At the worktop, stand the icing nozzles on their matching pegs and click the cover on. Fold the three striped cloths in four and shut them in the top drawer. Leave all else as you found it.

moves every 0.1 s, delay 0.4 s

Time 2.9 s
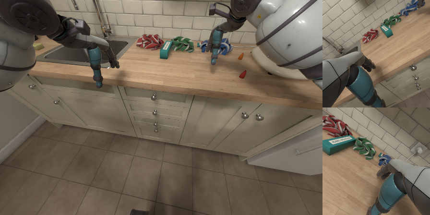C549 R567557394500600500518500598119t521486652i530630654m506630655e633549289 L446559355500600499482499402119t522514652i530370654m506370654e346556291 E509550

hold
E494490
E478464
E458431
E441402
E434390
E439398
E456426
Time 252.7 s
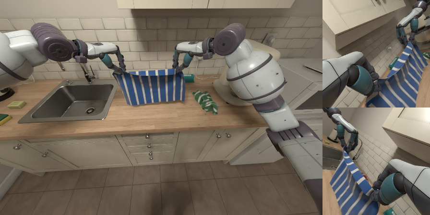C544 R522557395470590531437457565000t522544654i530563655m505561654e624590304 L451558390526590534447543427000t521453654i529435655m506435655e341529272 E495545

R499496513503500502500 L499497512503500499500
R500498507502500501500 L499497507
hold
R500500500
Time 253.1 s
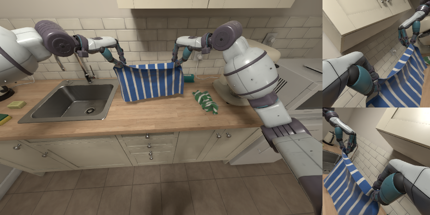C544 R522554404467588535440452564000t522544654i530563655m505561654e620590307 L450554399529588539449548429000t521453654i529435655m506435655e343530276 E495545

R500500500
hold
hold
hold
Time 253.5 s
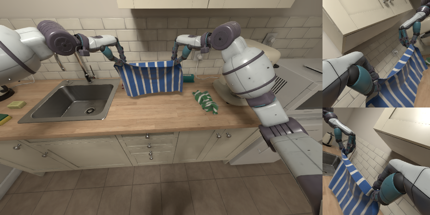C544 R522553406466587536440450563000t522544654i530563655m505561654e619590308 L450553401529587540449550430000t521453654i529435655m506435655e343530277 E495545

hold
hold
hold
hold
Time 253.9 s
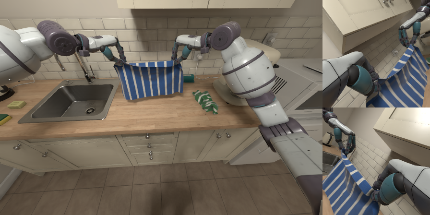C544 R522554406466587536440450563000t522544654i530563655m505561654e619590308 L450554401529587540449550430000t521453654i529435655m506435655e343530277 E495545

hold
hold
hold
hold
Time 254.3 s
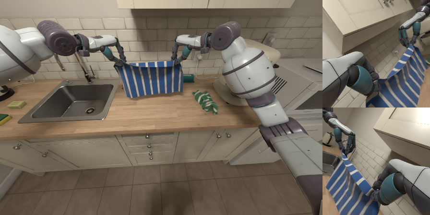C544 R522554406466587536440450563000t522544654i530563655m505561654e619590308 L450554401529587540449550430000t521453654i529435655m506435655e343530277 E495545

hold
hold
hold
hold
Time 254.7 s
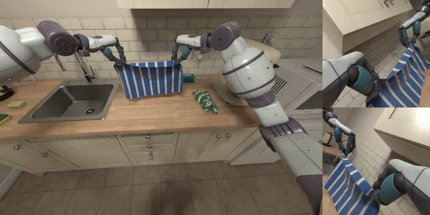C544 R522554406466587536440450563000t522544654i530563655m505561654e619590308 L450554401529587540449550430000t521453654i529435655m506435655e343530277 E495545

hold
hold
hold
hold
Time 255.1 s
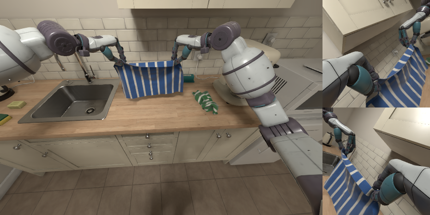C544 R522554406466587536440450563000t522544654i530563655m505561654e619590308 L450554401529587540449550430000t521453654i529435655m506435655e343530277 E495545

hold
hold
hold
hold
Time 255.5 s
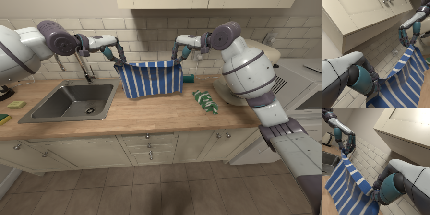C544 R522554406466587536440450563000t522544654i530563655m505561654e619590308 L450554401529587540449550430000t521453654i529435655m506435655e343530277 E495545

hold
hold
hold
hold
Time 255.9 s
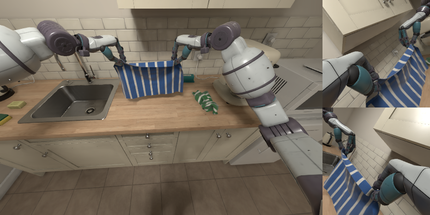C544 R522554406466587536440450563000t522544654i530563655m505561654e619590308 L450554401529587540449550430000t521453654i529435655m506435655e343530277 E495545

hold
R499505505499500499500 L500503505499500500500e502496503
R499511510498500499500 L500507510498500501500
R498517514497500498500 L500511514497500502500
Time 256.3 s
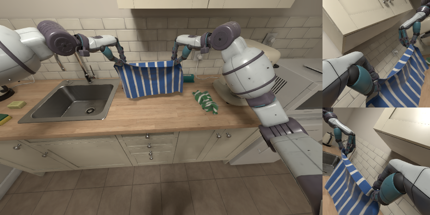C544 R522554406466587536440450563000t522544654i530563655m505561654e619590308 L450554401529587540449550430000t521453654i529435655m506435655e343530277 E495545

R498521514497500497500 L500515515496500503500
R498521510497499497500 L500515511496500503500
R499521505497500497500 L500516505496500503500
R500520498497500496500 L500517498496500503500
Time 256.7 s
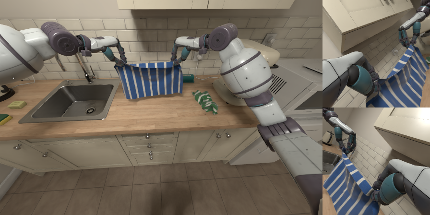C544 R521558409467588534439453564000t522544654i530563655m505561654e617590309 L450557404528588538448547429000t521453654i529435655m506435655e345530280 E495545

R500520492497500496500 L501519492497500503500
R501521487497500497500 L502520488497500503500
R501521484497500497500 L501521485496499503500e498501497
R501520483497500497500 L502521483496499503500e496500494
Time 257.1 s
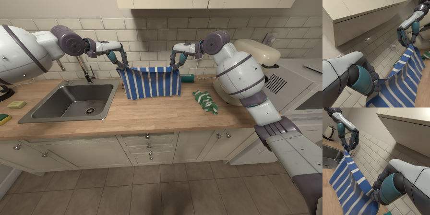C544 R521567412472591529437459566000t522544654i530563655m505561654e616591309 L450564407524591532446541426000t521453654i529435655m506435655e347531283 E495545

R502520482496500496500 L502521482496500502500e496501494
R502518482496500496500 L502520482496501502500
R501518483496500497500 L502519483496500503500
R500517483497500497500 L503519484496500503500
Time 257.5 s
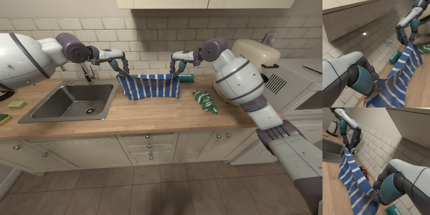C544 R521575406475593526435464567000t522544654i530563655m505561654e618593306 L450571401521594528445535424000t521453654i529435655m506435655e347531282 E495545

R501517483497500497500 L502519484496500502500
R501517483497500497500 L502518483496500502500
R501516483497500497500 L502518482496500502500
R501515482497499497500 L503517481496500503500
